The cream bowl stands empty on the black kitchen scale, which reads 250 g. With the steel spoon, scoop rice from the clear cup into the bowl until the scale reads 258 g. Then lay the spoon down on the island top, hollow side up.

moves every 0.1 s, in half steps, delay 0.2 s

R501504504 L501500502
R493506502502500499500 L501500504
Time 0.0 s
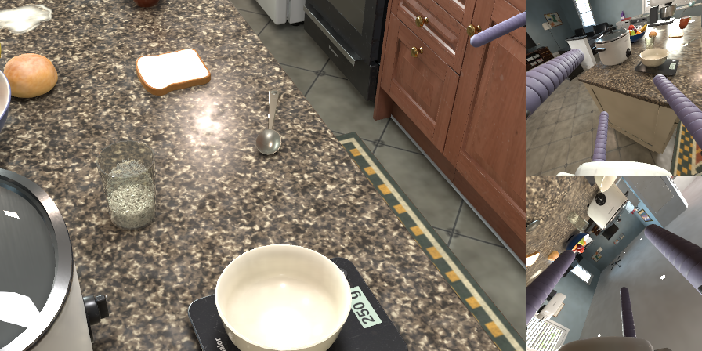C541 R573619459414515451549499413116e617539430 L561629290417512554554500584116e689608200

R481510501506498500500
R458516494515494498500
R434524491524492497500
R415532486533490495500
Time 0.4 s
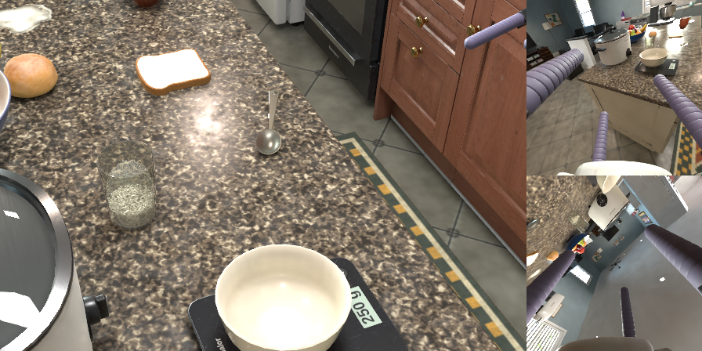C541 R570620458414517451550502413116e615540429 L561629290417512554554500584116e689608200

R401538484539488495500e451514394
R393540482542486493500e456518392
R392540483543486494500e464520394
R392540485543486494500e463530389
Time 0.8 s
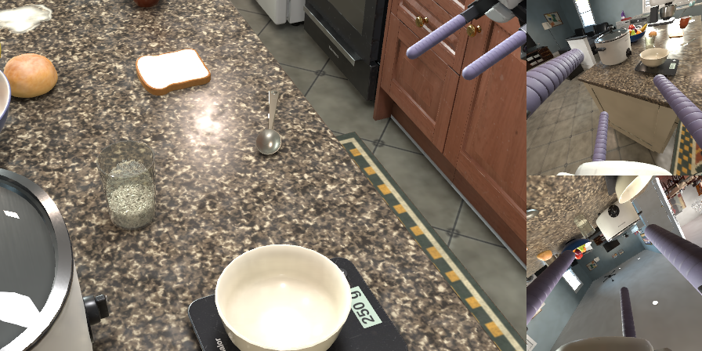C541 R547628453421536450560525424116e600547414 L561629290417512554554500584116e689608200

R392538485543488494500e457546381
R390538485543488496500e456558379
R388538484543488496500e461566384
R388538484543488494500e467572391
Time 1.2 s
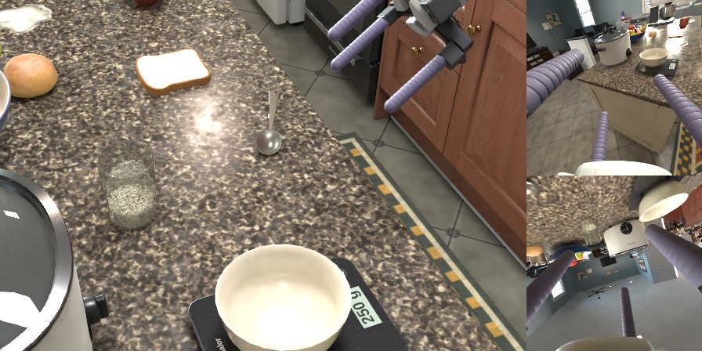C541 R523636449428554456569544442116e589559398 L561629290417512554554500584116e689608200

R390538485543488496500e473576399
R389536487543488496500e478578410
R389536487543488496500e483578422
R387534486543486496500e486582433
